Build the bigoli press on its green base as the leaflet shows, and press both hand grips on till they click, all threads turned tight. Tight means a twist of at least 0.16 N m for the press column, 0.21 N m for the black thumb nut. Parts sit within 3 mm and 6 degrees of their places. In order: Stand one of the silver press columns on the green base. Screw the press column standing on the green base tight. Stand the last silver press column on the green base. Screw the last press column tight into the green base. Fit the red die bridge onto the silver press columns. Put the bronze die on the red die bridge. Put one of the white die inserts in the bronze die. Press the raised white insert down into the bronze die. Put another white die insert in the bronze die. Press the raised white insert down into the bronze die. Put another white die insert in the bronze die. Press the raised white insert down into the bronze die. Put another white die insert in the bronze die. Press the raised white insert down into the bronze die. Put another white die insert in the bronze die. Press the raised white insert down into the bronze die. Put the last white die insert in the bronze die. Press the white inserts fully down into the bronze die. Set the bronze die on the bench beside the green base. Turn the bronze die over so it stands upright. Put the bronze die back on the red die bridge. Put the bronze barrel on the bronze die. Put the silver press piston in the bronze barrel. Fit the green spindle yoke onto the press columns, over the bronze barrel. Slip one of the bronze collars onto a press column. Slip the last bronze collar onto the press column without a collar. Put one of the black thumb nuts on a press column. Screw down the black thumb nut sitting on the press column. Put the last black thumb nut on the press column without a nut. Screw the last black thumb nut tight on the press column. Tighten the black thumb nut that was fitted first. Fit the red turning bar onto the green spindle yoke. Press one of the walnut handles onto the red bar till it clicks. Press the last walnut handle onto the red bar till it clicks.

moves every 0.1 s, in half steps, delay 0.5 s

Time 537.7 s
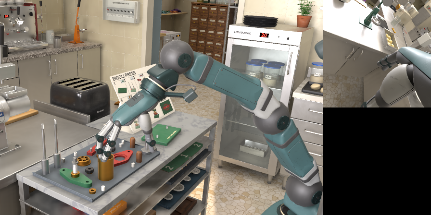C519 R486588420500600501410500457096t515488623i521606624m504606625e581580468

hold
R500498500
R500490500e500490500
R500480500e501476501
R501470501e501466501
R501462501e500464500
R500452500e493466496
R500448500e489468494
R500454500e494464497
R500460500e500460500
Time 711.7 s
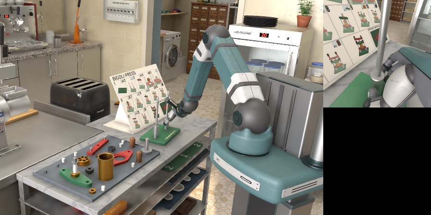C519 R513656639446582518527496596019t517523607i517571607m506544574e552540561

hold
Ri500495500
Ri500495500
Rt500501500i500501500
Rt499498500i500499500
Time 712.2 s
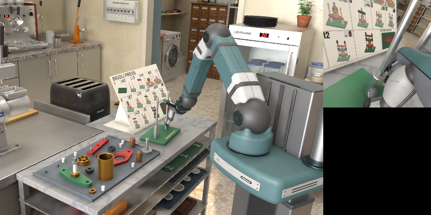C519 R514657639461591512507490599019t517523607i517571607m506543574e552539560

Rt500509495i502488494m500500498
Rt502521489i505478487m500500497
Rt503527485i506474482m500500497
Rm500500497
R499498501497502500500t504528484i506473481m500500497
R500498503487508504500m500500497
R500498503479514506500t504528483m500500497
R499500501480520511500
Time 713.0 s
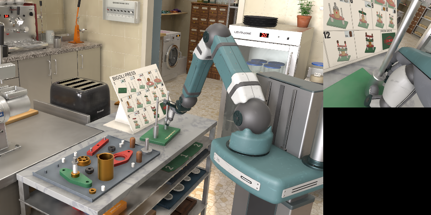C519 R514657639461591513507489599011t517528606i518565607m506543573e552539560

R500500500487522515500m500500497
R500500497495522521500
R500502497502524523500t507528481i505473482m500500497
R502502496506524527500
R502502496508522529500t509528481m500501498
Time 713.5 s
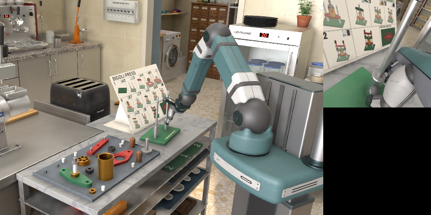C519 R514657639460591506513499599010t516529607i518565608m506544569e553538559

R503504497509520527500
R503504497510520529500
R503504497512518530500t511527482i506472480m500501499
R503504497510516529500
R503502497505510517500
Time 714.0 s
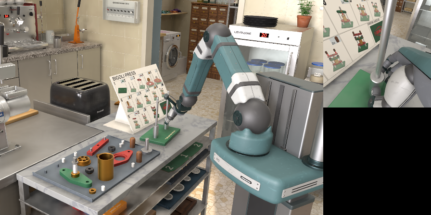C519 R514656639445582513532506595009t512530607i519565608m506544565e553539560

hold
R503502500
hold
Rt509521489i504478487
Rt503507497i501493497
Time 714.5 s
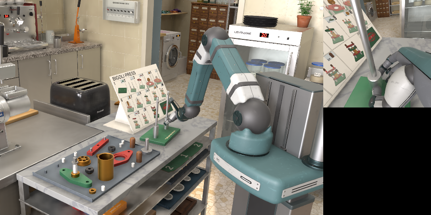C519 R513656639430564531545506589010t511531607i518566609m506545563e552543563

Rt500499500i500501500
Rt499496500i499504500
Rt499494501i499506500m500500501
Rt501489500i498511499m500499505
Rt503492500i499507499m500500506
Rt504495499i500503499m500500506
Rm500500505
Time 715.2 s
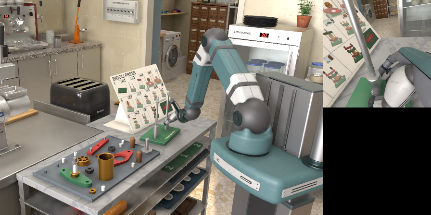C519 R514656639429562533546506589011t512530607i518566609m506545563e552543563

Ri500499500m500499504
Rt501500500m500499504
hold
hold
Rt501503500i500498500
